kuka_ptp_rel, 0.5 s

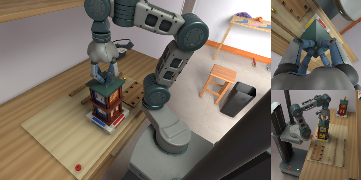R joints 24 -62 -22 107 -1 95 -55, 385 69 282, 0 0 -100, -6 100 0, 18, tips 0 -19 156, 18 0 157, 0 18 157, -18 0 157. Torso joints 576. Base. Camera 31 381 655, 40 -61 -68, -80 -60 8

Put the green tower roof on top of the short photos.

PTP_REL {A1 0.28, A2 -0.08, A3 -0.27, A4 2.54, A5 -0.95, A6 -2.27, A7 0.76}
GRIP(2.9)
SET_index({index_x -0.8, index_y -1.0, index_z -0.6})
SET_ring({ring_x 0.1, ring_y -1.0, ring_z 0.1})
